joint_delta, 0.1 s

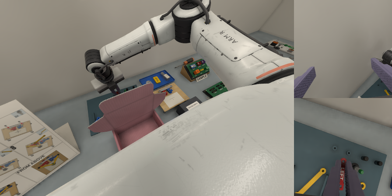R joints 100 14 -113 88 -96 72 71, 529 -69 68, 25 -13 -96, 8 -99 15, 11. L joints 36 73 28 121 -73 79 0, 407 296 513, 77 -58 -28, -63 -77 -13, 128. Torso joints 391. Base. Head -30 54. Camera 133 -37 510, 50 -30 -81, -51 -86 0

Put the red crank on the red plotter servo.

R547583524602506483373489 L501501499500500499501500 B500500500
